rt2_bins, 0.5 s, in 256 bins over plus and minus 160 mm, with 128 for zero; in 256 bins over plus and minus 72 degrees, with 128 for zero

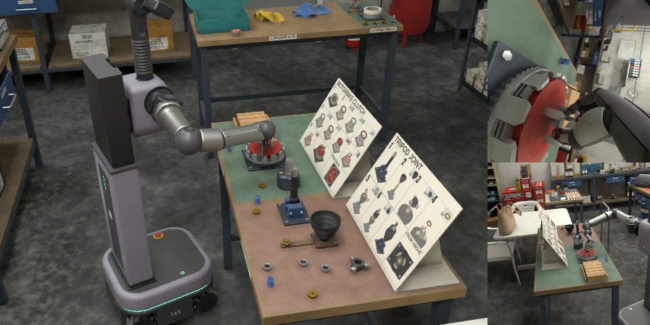R 397 -297 75, 65 26 -72, -34 94 3, 12, tips 12 22 105, 13 57 106, 5 37 58, -8 34 54. Base. Camera -546 -1923 1123, 40 76 -52, 88 -48 -2

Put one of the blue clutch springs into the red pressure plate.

0 128 128 152 128 128 128 217 128 128 128 128 128 128 128 128 130 128 128 128 128 128 128
